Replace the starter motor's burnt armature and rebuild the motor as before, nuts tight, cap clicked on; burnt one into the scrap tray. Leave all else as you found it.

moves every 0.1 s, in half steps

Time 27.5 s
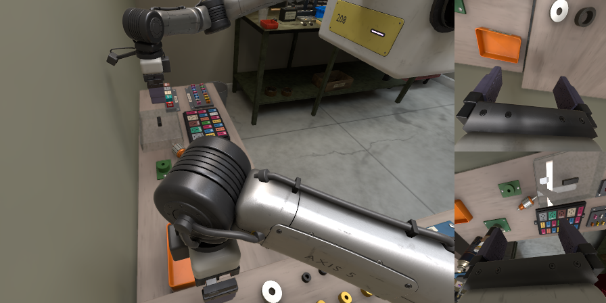C544 R447587399500600500472500596094e488549470 L494590280500600500528500404094e575551259

hold
hold
hold
hold
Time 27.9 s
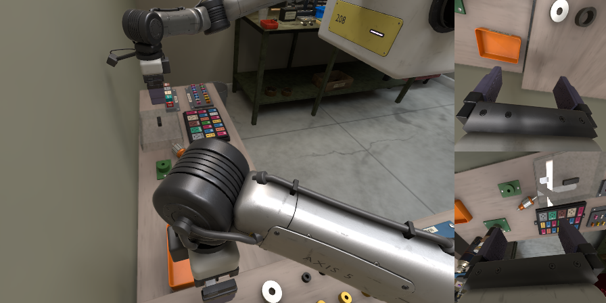C544 R448587399500600500472500596094e487549470 L495591280500600500528500404094e573551259

hold
hold
hold
R516494489500498500500 L492502502498510509468
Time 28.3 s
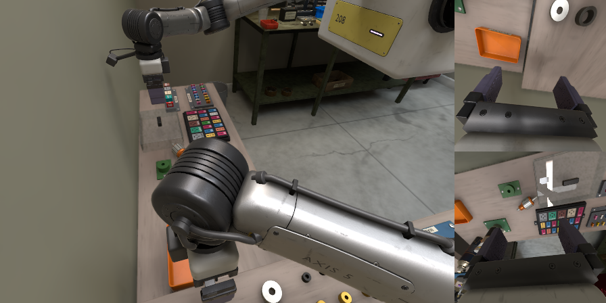C544 R448587399500600500472500596094e487549470 L494591280499600500527500404094e573551259

R535490476500496500460 L485504504497520518500
R559500459500494500460 L479506506494530524500
R576512445500494500460 L471508508490540532500
R585518441500494500500 L466506514486548537500
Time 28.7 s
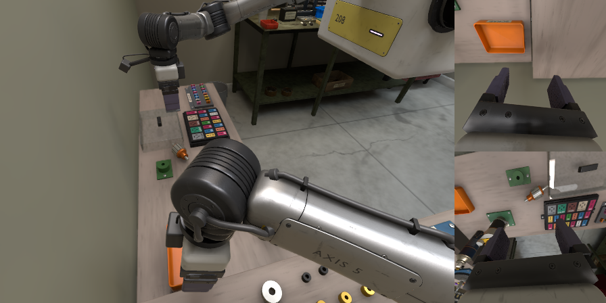C544 R462588389500600500468500595080e488552466 L489592282478597497501497400066e576552258

R587518440500494500460 L462502519483556542500
R587518438499494498460 L456496523481560545500
R587518438499492498468e505518453 L457492525479560545500
R587518438500492500500e497500453 L460486528478558546500
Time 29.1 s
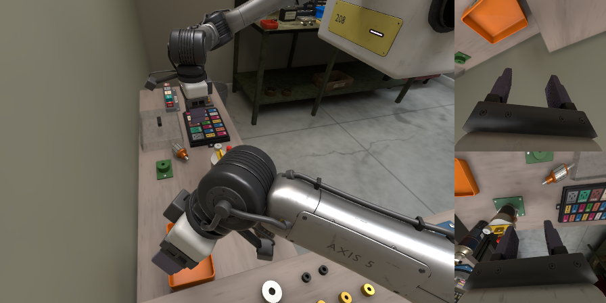C544 R479591377500600500464500593048e489558457 L481591286450586500466480408062e580553257

R585516441500494500500e500502448 L463482531476558546500
R583516441500494500500e509516443 L466480533472558547500
R582518444500494500500e515522442 L468476534470556548500
R566514454499494498500 L470474535470554548500
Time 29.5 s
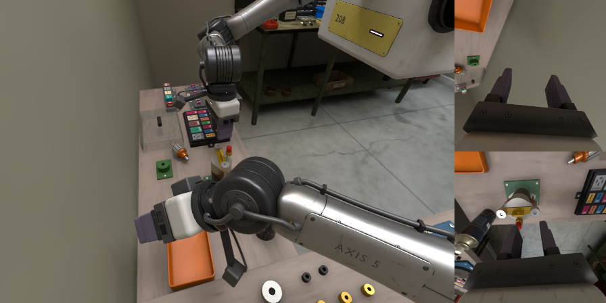C544 R499595363500600500459499591034e491560444 L472586294422562514443442441062e583554257

R543508469 L474474534468552548500
R520504484 L478474533464548550500
L481474535464546550500
L485474535465546551500
